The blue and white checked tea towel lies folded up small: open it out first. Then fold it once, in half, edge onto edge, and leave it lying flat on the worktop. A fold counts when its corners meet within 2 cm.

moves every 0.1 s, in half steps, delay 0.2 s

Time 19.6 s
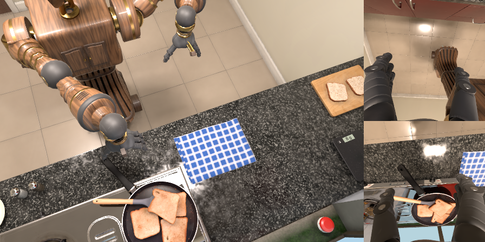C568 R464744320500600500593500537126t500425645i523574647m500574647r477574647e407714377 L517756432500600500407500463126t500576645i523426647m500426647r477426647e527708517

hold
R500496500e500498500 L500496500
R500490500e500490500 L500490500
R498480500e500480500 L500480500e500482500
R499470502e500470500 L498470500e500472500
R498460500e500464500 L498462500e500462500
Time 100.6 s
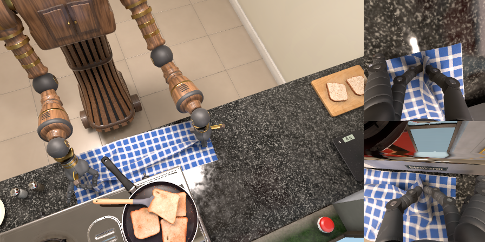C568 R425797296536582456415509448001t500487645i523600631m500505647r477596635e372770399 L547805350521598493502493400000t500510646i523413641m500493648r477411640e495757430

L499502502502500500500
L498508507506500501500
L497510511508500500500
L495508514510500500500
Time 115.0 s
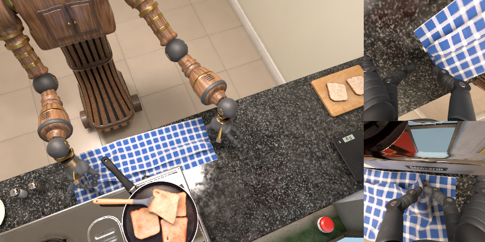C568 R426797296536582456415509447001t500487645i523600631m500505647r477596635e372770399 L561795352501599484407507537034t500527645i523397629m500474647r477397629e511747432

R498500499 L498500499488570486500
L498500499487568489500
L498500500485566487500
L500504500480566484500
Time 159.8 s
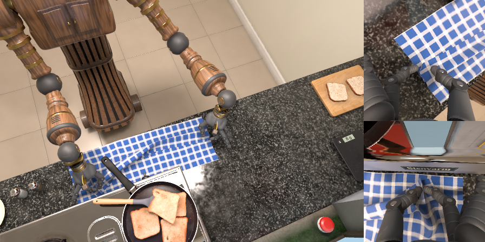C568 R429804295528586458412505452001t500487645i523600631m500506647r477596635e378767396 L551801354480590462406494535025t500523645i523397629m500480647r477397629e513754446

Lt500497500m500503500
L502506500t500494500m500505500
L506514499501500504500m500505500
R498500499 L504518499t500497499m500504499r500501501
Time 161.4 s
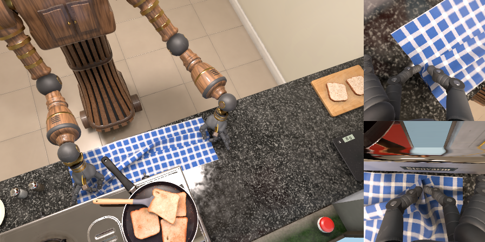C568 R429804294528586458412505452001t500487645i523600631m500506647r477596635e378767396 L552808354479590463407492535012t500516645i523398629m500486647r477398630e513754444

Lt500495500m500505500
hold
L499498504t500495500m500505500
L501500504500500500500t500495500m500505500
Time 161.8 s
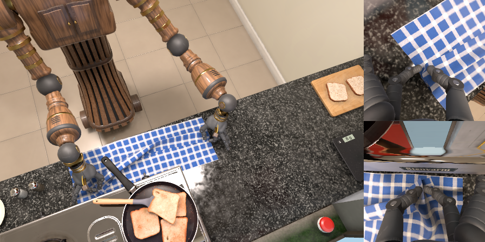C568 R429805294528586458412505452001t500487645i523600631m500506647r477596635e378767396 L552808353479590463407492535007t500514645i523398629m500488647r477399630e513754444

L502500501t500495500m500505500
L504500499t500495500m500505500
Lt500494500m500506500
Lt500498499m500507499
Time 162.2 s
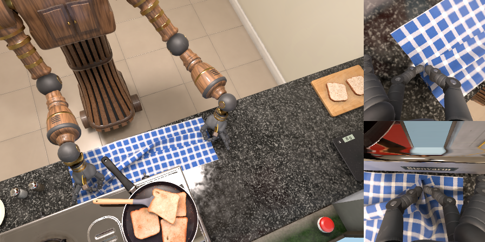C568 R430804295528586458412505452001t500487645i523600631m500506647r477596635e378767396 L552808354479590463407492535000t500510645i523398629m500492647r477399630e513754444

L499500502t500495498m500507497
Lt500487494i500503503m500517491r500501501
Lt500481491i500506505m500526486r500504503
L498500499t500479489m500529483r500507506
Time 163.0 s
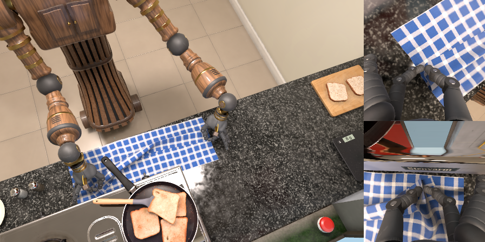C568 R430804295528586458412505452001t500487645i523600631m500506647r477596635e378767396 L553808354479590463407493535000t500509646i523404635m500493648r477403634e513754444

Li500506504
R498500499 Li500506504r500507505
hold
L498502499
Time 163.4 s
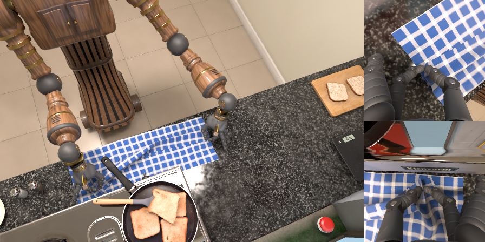C568 R429804295528586458412505452001t500487645i523600631m500506647r477596635e378767396 L553808354480590463406493535000t500509646i523412640m500493648r477405636e513754444

L498502499
L498500499r500507505
R502500501 L498496500
L498490500r500506504
L500486500r500504503
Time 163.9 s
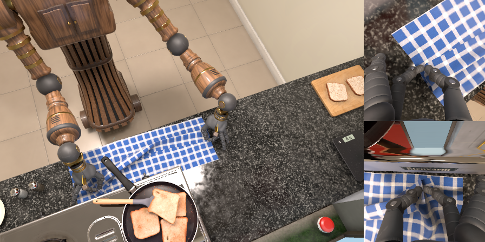C568 R429804294528586458412505452001t500487645i523600631m500506647r477596635e378767396 L553808354480591463406493535000t500509646i523415643m500493648r477406636e513754444

L501482498
L500476498t500483492m500524487r500502501
R498498500 L501474498t500488495m500517492r500501500
R502498500 L505476497m500516492
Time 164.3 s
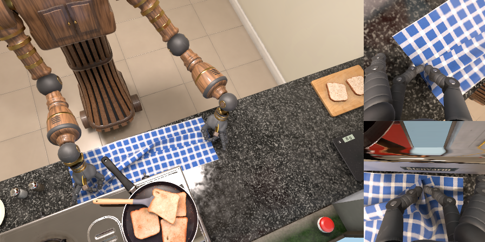C568 R429805294528586458412505452001t500487645i523600631m500506647r477596635e378767396 L553805353479590463407492535000t500509646i523415643m500493648r477411640e513753444

L505486497r500502501
Lt500488495r500505503
Lm500516493
hold
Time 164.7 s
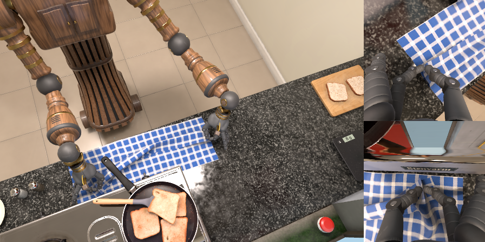C568 R429804295528586458412505452001t500487645i523600631m500506647r477596635e378767396 L553801352479590463407492535000t500509646i523415643m500492648r477413641e514752443

hold
R498500500
hold
R497498503 L496498499
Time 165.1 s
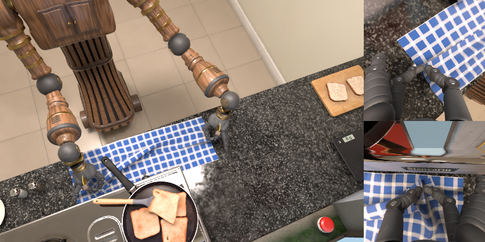C568 R430804294528586458412505452001t500487645i523600631m500506647r477596635e378767396 L553801352479590463407492535000t500509646i523415643m500492648r477418644e514752443

R498498500
R498500499
hold
hold
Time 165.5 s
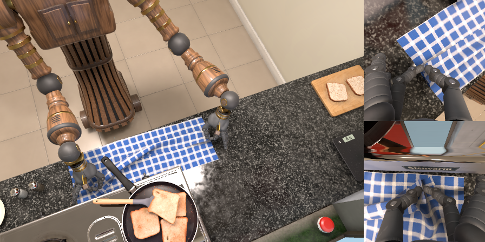C568 R430804295528586458412505452001t500487645i523600631m500506647r477596635e378767396 L553801353479590463407492535000t500509646i523415643m500492648r477418644e514752443

hold
hold
L501486498498494499500
L504476493498486499500
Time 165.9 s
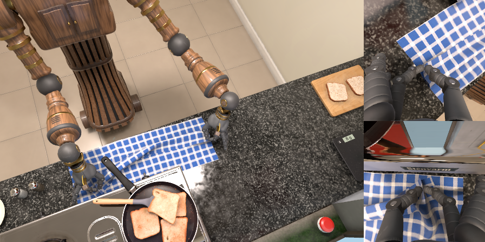C568 R429804295528586458412505452001t500487645i523600631m500506647r477596635e378767396 L553801352479590463407492535000t500509646i523415643m500492648r477418644e514752442

L507476488497484497500
R500498500 L508480484497484497500
L509486479495484497500
L512492474495484497500
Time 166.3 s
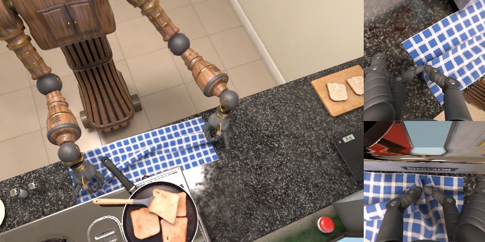C568 R429804295528586458412505452001t500487645i523600631m500506647r477596635e378767396 L554797350483590460404494528000t500509646i523415643m500492648r477418644e514752443

L511500470497484497500
L513506470497484497500
L509512471495486497500
R499498502 L508514473495486497500
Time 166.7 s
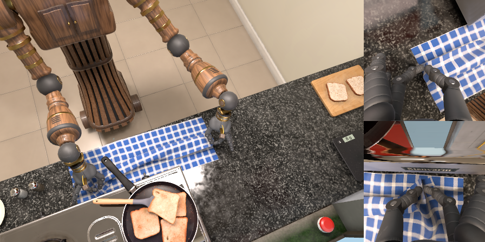C568 R430804294528586458412505452001t500487645i523600631m500506647r477596635e378767396 L557795345490589456401497516000t500509646i523415643m500492648r477418644e513752440

L508520475497484497500
L511526479497484495500
L508526482497484495500
L504526483497484497500
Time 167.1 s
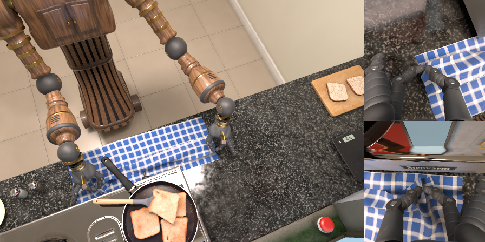C568 R429804295528586458412505452001t500487645i523600631m500506647r477596635e378767396 L559799338497588452400499505000t500509646i523415643m500492648r477418644e510750436

R500498502 L501522487497484497500
L500518492497486495500
L499514496499492496500
R498498500 L500504498
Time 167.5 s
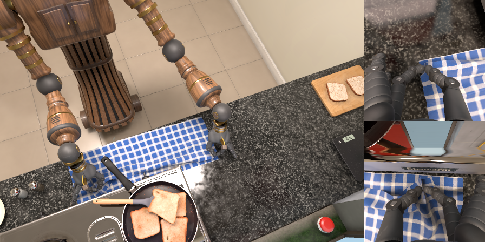C568 R430804294528586458412505452001t500487645i523600631m500506647r477596635e378767396 L560805334505587451400502492000t500509646i523415643m500492648r477418644e508751433

hold
hold
L499498502
R499498502
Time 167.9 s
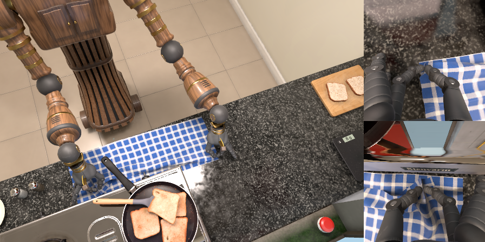C568 R430804294528586458412505452001t500487645i523600631m500506647r477596635e378767396 L561807334509587451401504489000t500509646i523415643m500492648r477418644e506752433

R498500500
L500500498
R498500499
hold
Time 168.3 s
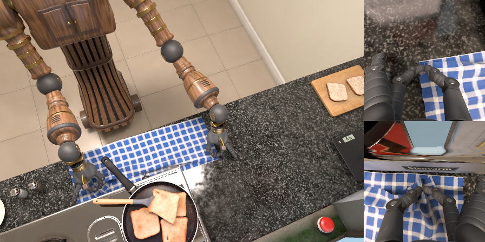C568 R430804295528586458412505452001t500487645i523600631m500506647r477596635e378767396 L560806334509586450401504489000t500508646i523415643m500492648r477418644e506752433

hold
hold
hold
R504500501 Lt500492496i500499499m500514493r500499499
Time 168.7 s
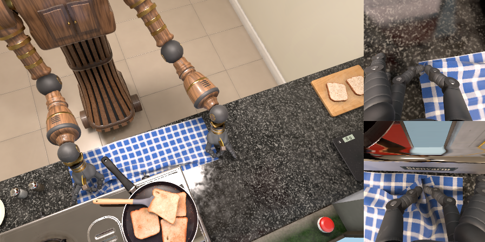C568 R429804295528586458412505452001t500487645i523600631m500506647r477596635e378767396 L560806334509586450401504489000t500508646i523415643m500492648r477418644e506752433

Lt500508500i500493495m500496498r500492495
R500498500 L500500502t500524501i500487491m500472500r500485490
L500498500t500537500i500487491m500463499
R497498503 L498490500i500489491m500464500r500488491
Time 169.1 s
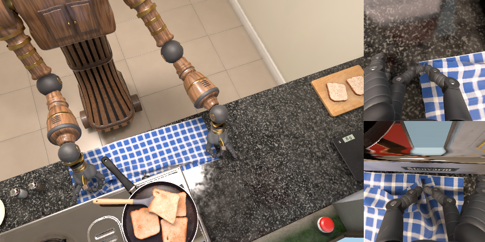C568 R430804294528586458412505452001t500487645i523600631m500506647r477596635e378767396 L561807334509586451401504489000t500509646i523414642m500492648r477417643e507752433

R500498502 L499484502t500525498i500492493r500491493
L503486503m500490499
R504500499 L502488501500498500500
L498492500500494502500i500499499r500499499
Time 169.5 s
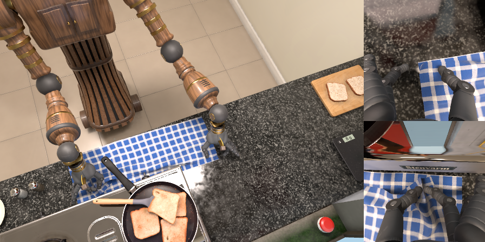C568 R429804295528586458412505452001t500487645i523600631m500506647r477596635e378767396 L560805334509586450401504489072t500544646i523399631m500454647r477399631e507752434

L491496504500492502500
L487498505499490502500
L487500505499488502500
L486500503499486502500r500498498
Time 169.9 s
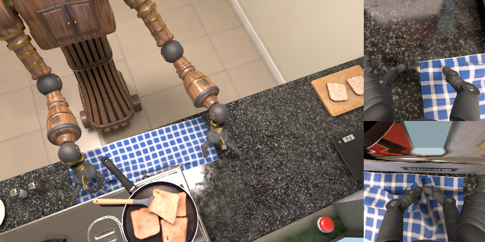C568 R430804294528586458412505452001t500487645i523600631m500506647r477596635e378767396 L559803334510587451401503484079t500549645i523398629m500452647r477399630e506754435

L484502502499486504500
L486500501499486504500
L487498505499488502500
R500498500 L487500507500488502500
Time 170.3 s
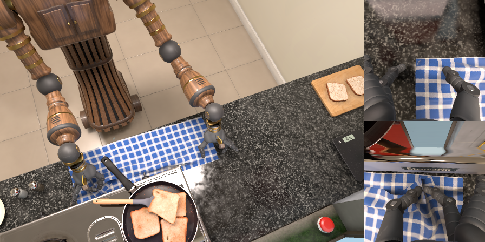C568 R430805294528586458412505452001t500487645i523600631m500506647r477596635e378767396 L557804335513586451404500474079t500549645i523398629m500452647r477399631e503757437

R500498498 L488500501500490502500
L491500498500492502500
R498500500 L494500499500494502500
hold
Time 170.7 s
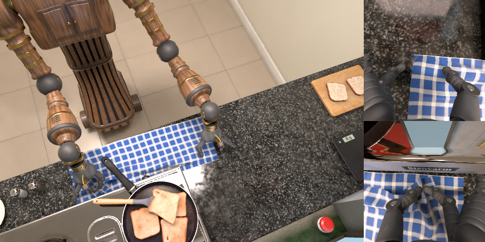C568 R430804295528586458412505452001t500487645i523600631m500506647r477596635e378767396 L554804336516586452406498466079t500549645i523398629m500452647r477399631e501759438

L497498503500498500500
hold
R502500500 L501500504
L502500501
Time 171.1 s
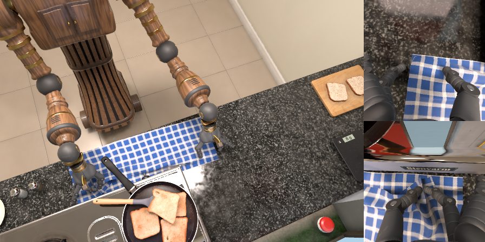C568 R429804295528586458412505452001t500487645i523600631m500506647r477596635e378767396 L553804336516587453407498463079t500549645i523398629m500452647r477399631e501759437

hold
L500500500
L498508499
L497516497
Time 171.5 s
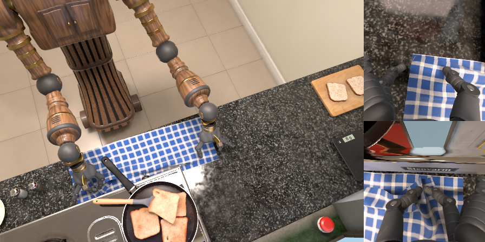C568 R430804294528586458412505452001t500487645i523600631m500506647r477596635e378767396 L554804336516587453407498463079t500549645i523398629m500452647r477399631e501759438

L495516497
L499510496
R502498500 L502508500
hold
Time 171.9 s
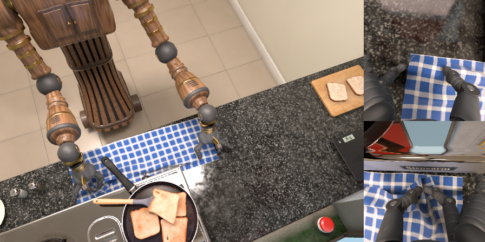C568 R429804295528586458412505452001t500487645i523600631m500506647r477596635e378767396 L553807335516587453407498463079t500549645i523398629m500452647r477399631e500759437

R500500500 L498502499
L493498498
L493498498
hold
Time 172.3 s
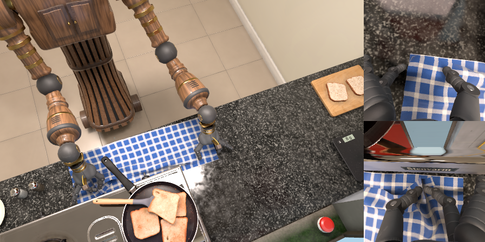C568 R430804294528586458412505452001t500487645i523600631m500506647r477596635e378767396 L553808335516587453407498463079t500549645i523398629m500452647r477399631e500759436

hold
hold
R499498502 L498498500
hold
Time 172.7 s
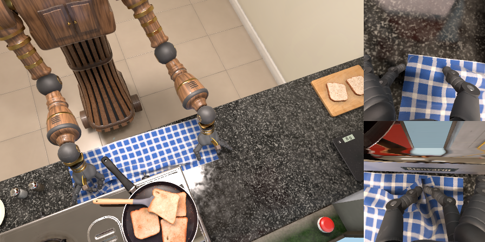C568 R430804294528586458412505452001t500487645i523600631m500506647r477596635e378767396 L552808334517587453407498463079t500549645i523398629m500452647r477399631e499759436

L496498499
hold
L495500497
L488498495
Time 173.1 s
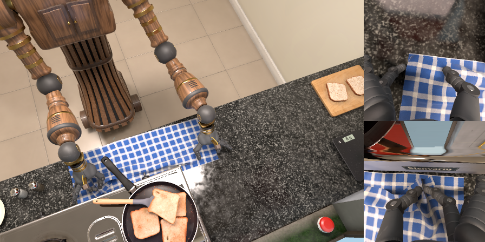C568 R429804295528586458412505452001t500487645i523600631m500506647r477596635e378767396 L552808335517587453407498463079t500549645i523398629m500452647r477399631e499759436

L482498494
R498498500 L478498493
R500498500 L484500496
hold
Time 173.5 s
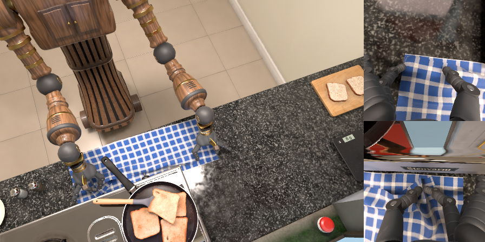C568 R429804295528586458412505452001t500487645i523600631m500506647r477596635e378767396 L550808333516587453407498463079t500549645i523398629m500452647r477399631e498760436

hold
hold
hold
hold
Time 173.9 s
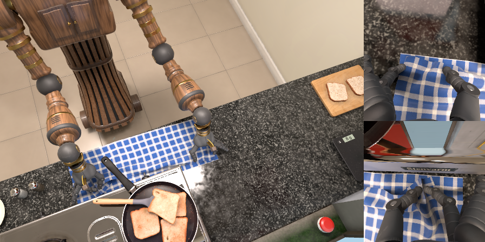C568 R429804294528586458412505452001t500487645i523600631m500506647r477596635e378767396 L548808333516587453407498463079t500549645i523398629m500452647r477399631e497760435

L500498502
hold
hold
R499498502
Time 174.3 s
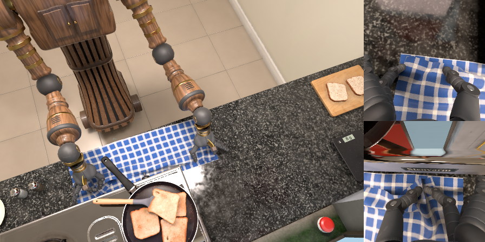C568 R430804294528586458412505452001t500487645i523600631m500506647r477596635e378767396 L548808332516587453407498463079t500549645i523398629m500452647r477399631e497760435

R500500500
R501502498
L500500500
hold
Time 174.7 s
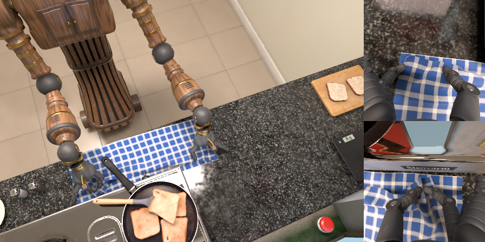C568 R429804295528586458412505452001t500487645i523600631m500506647r477596635e378767396 L548808333517587453407498463079t500549645i523398629m500452647r477399631e497760436

R500498502
R499498502 L498498500
L489500497
L482500492
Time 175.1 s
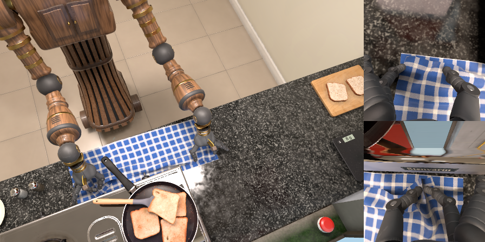C568 R430804294528586458412505452001t500487645i523600631m500506647r477596635e378767396 L548808333517587453407498463079t500549645i523398629m500452647r477399631e497760436

L479500491
L480500493
L487500497
L496500499
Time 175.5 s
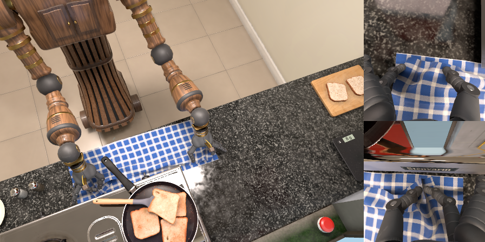C568 R429804294528586458412505452001t500487645i523600631m500506647r477596635e378767396 L545808332517587453407498463079t500549645i523398629m500452647r477399631e495761435

hold
hold
hold
L498498500
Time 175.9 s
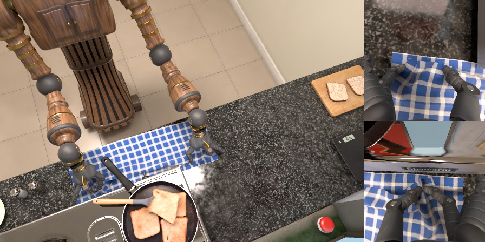C568 R430804294528586458412505452001t500487645i523600631m500506647r477596635e378767396 L544808331517587453407498463079t500549645i523398629m500452647r477399631e494761435

hold
hold
hold
L500498500
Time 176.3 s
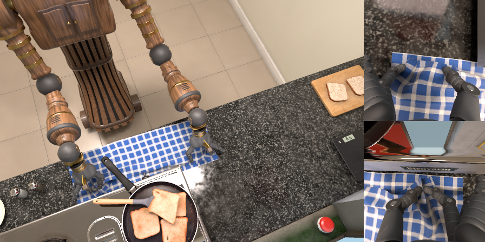C568 R429804294528586458412505452001t500487645i523600631m500506647r477596635e378767396 L543808331517587453407498463079t500549645i523398629m500452647r477399631e494761435

Lt500496500m500504500r500498498
L502496501
R502500501 L507496504m500504500
L507496504t500497500m500505500
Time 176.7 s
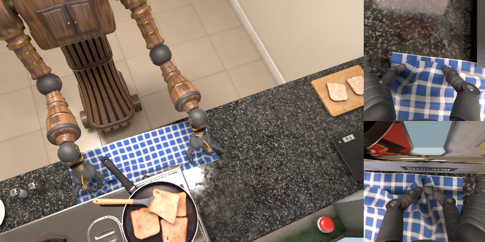C568 R429804294528586458412505452001t500487645i523600631m500506647r477596635e378767396 L543808331516587453407498463079t500549645i523398629m500452647r477399631e494761434

L505496505m500505500
R500498500 Lt500503500m500505500
R497498503 L497498505m500505500
R498498500 Lm500505500
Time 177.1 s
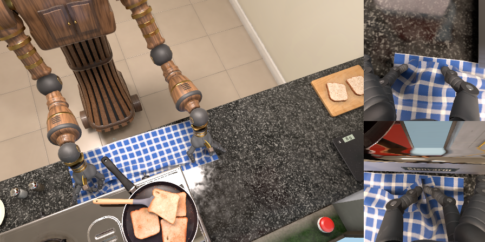C568 R429805294528586458412505452001t500487645i523600631m500506647r477596635e378767396 L545807331516587453407498463069t500545645i523398629m500459647r477400631e495761435

R502500500 L499500502m500505500
Lm500505500
R502500500 Lm500505500
L497500503m500505500
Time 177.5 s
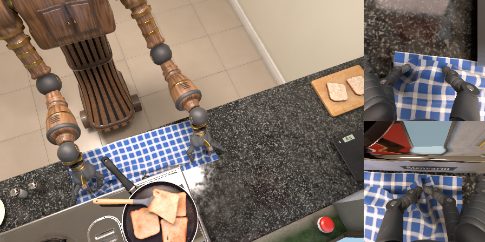C568 R429804295528586458412505452001t500487645i523600631m500506647r477596635e378767396 L544807332517587453407498463067t500548645i523398629m500463647r477400631e495761435

Lm500505500
Lm500506500
L500502500m500506500
Lm500506500
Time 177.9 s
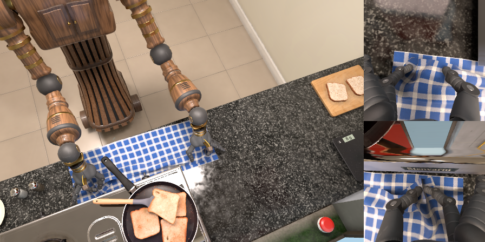C568 R430804294528586458412505452001t500487645i523600631m500506647r477596635e378767396 L544808332517587453407498463062t500548645i523398629m500469647r477400631e494762436

Lm500506500
L500500500m500506500
Lm500506500
R499496502 L500498502m500506500
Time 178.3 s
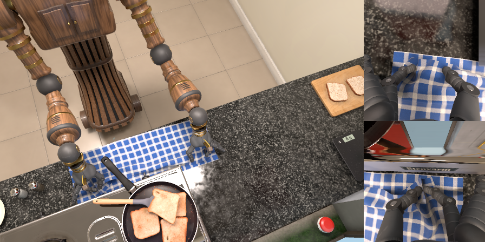C568 R429804294528586458412505452001t500487645i523600631m500506647r477596635e378767396 L544808332516587453407498463055t500548645i523398629m500475647r477400631e494762436

Lm500506500
L502500500m500506500
Lm500506500
Lm500506500
